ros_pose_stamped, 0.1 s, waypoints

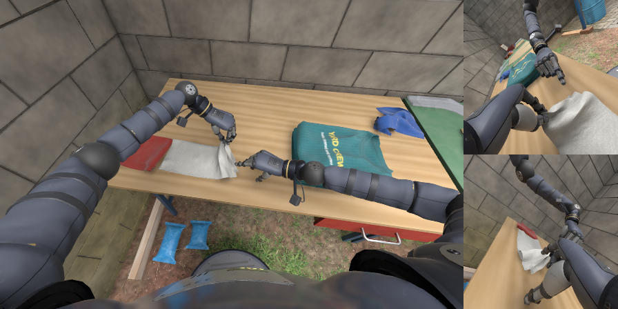R 436 -93 852, 26 50 -83, 41 72 56, 62, tips 15 -7 124, 15 96 127, 6 44 74, -10 40 67, -21 39 60. L 553 -25 894, -4 -13 -99, 33 93 -14, 0, tips 17 -38 125, 20 -53 126, 9 -50 127, -12 -47 122, -27 -49 109. Base. Head -5 55. Camera 122 -7 1418, 57 -5 -82, -9 -100 0
right_pose: {position: {x: 0.4359, y: -0.0929, z: 0.8516}, orientation: {x: 0.241, y: 0.925, z: 0.286, w: 0.066}}
right_gripper: {position: 0.0619}
right_thumb: {thumb_x: 0.0150, thumb_y: -0.0072, thumb_z: 0.1243}
right_index: {index_x: 0.0151, index_y: 0.0958, index_z: 0.1266}
right_middle: {middle_x: 0.0060, middle_y: 0.0436, middle_z: 0.0740}
right_ring: {ring_x: -0.0096, ring_y: 0.0404, ring_z: 0.0666}
right_little: {little_x: -0.0214, little_y: 0.0391, little_z: 0.0597}
left_pose: {position: {x: 0.5528, y: -0.0245, z: 0.8942}, orientation: {x: -0.168, y: -0.983, z: 0.068, w: 0.009}}
left_gripper: {position: 0.0000}
left_thumb: {thumb_x: 0.0166, thumb_y: -0.0380, thumb_z: 0.1253}
left_index: {index_x: 0.0204, index_y: -0.0525, index_z: 0.1262}
left_middle: {middle_x: 0.0085, middle_y: -0.0504, middle_z: 0.1269}
left_ring: {ring_x: -0.0124, ring_y: -0.0469, ring_z: 0.1215}
left_little: {little_x: -0.0272, little_y: -0.0489, little_z: 0.1095}
base: {forward: 0.0000, left: 0.0000, turn_left: 0.000}
head: {pan: -0.088, tilt: 0.960}

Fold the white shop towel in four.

right_pose: {position: {x: 0.4403, y: -0.0928, z: 0.8602}, orientation: {x: 0.296, y: 0.920, z: 0.254, w: 0.035}}
right_gripper: {position: 0.0426}
right_thumb: {thumb_x: 0.0150, thumb_y: 0.0085, thumb_z: 0.1248}
right_index: {index_x: 0.0151, index_y: 0.0841, index_z: 0.1254}
right_middle: {middle_x: 0.0060, middle_y: 0.0435, middle_z: 0.0739}
right_ring: {ring_x: -0.0095, ring_y: 0.0406, ring_z: 0.0670}
right_little: {little_x: -0.0212, little_y: 0.0393, little_z: 0.0593}
left_pose: {position: {x: 0.5529, y: -0.0244, z: 0.8941}, orientation: {x: -0.168, y: -0.983, z: 0.068, w: 0.009}}
left_thumb: {thumb_x: 0.0192, thumb_y: -0.0737, thumb_z: 0.1075}
left_index: {index_x: 0.0193, index_y: -0.0308, index_z: 0.1167}
left_middle: {middle_x: 0.0047, middle_y: -0.0374, middle_z: 0.1197}
left_ring: {ring_x: -0.0124, ring_y: -0.0473, ring_z: 0.1216}
left_little: {little_x: -0.0275, little_y: -0.0493, little_z: 0.1095}
base: {forward: 0.0000, left: 0.0000, turn_left: -0.001}
head: {pan: -0.085, tilt: 0.960}
